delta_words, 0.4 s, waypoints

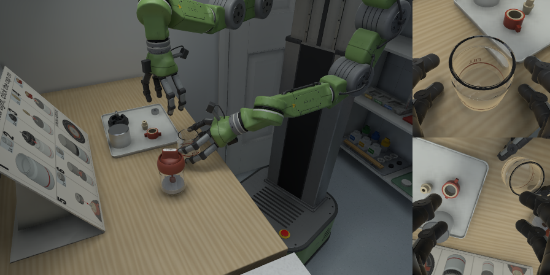R -124 418 772, 0 100 0, 68 0 -74, 85, tips 18 -51 147, 18 50 147, -18 50 147, -18 -50 147. L -53 533 726, -83 53 17, 20 0 98, 92, tips 19 54 146, 18 -54 147, -18 -54 147, -18 54 147. Base. Camera 571, -1 58 82, 100 1 0

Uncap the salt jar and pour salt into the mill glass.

R up 1 near 1 open 1t500500500i500501500m500501500r500499500 L right 16 up 11 near 3 open 1t500500500i500500500m500500500r500500500 B500500500
